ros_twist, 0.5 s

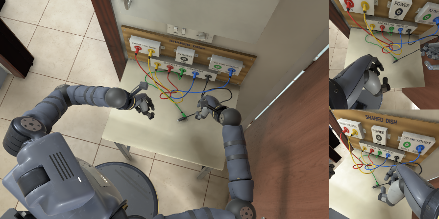R 561 -99 187, -41 36 -84, 86 45 -23, 11, tips 17 29 106, 17 65 108, 6 44 74, -10 40 66, -21 39 59. L 437 23 203, 2 -74 -67, -62 -53 57, 10, tips 17 -29 107, 17 -65 108, 6 -43 74, -10 -41 66, -22 -39 60. Base. Camera 181 -246 1368, 24 20 -95, 64 -77 0

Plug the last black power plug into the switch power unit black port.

right_twist: {linear: {x: -0.022, y: 0.001, z: -0.085}, angular: {x: 0.03, y: -0.25, z: 0.62}}
right_gripper: {position: 0.011}
right_thumb: {thumb_x: 0.000, thumb_y: 0.000, thumb_z: 0.000}
right_index: {index_x: 0.000, index_y: 0.000, index_z: 0.000}
right_middle: {middle_x: 0.000, middle_y: 0.000, middle_z: 0.000}
right_ring: {ring_x: 0.000, ring_y: 0.000, ring_z: 0.000}
right_little: {little_x: 0.000, little_y: 0.000, little_z: 0.000}
left_twist: {linear: {x: 0.000, y: 0.000, z: 0.000}, angular: {x: 0.00, y: 0.00, z: 0.00}}
left_gripper: {position: 0.010}
left_thumb: {thumb_x: 0.000, thumb_y: 0.000, thumb_z: 0.000}
left_index: {index_x: 0.000, index_y: 0.000, index_z: 0.000}
left_middle: {middle_x: 0.000, middle_y: 0.000, middle_z: 0.000}
left_ring: {ring_x: 0.000, ring_y: 0.000, ring_z: 0.000}
left_little: {little_x: 0.000, little_y: 0.000, little_z: 0.000}
cmd_vel: {linear: {x: 0.000, y: 0.000}, angular: {z: 0.000}}
